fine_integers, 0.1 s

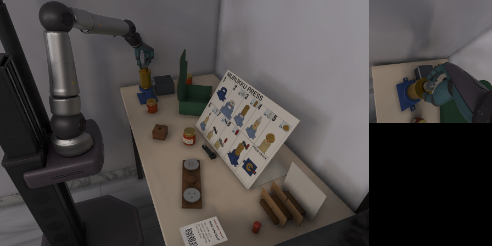R 420 406 203, -1 -1 -100, 74 67 -1, 36, tips 15 21 124, 24 72 125, 6 73 125, -10 41 64, -22 40 58. Base. Camera 213 -826 731, 27 76 -59, 94 -33 1
41968,40569,20277,12687,28733,-223,3627,1481,2109,12414,2357,7218,12500,603,7254,12498,-999,4066,6441,-2186,3950,5800,0,0,0

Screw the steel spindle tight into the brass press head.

42156,40574,20388,6714,30673,-104,3610,1500,2076,12420,2359,7260,12504,605,7296,12494,-994,4056,6563,-2163,3960,5821,1,-1,-1
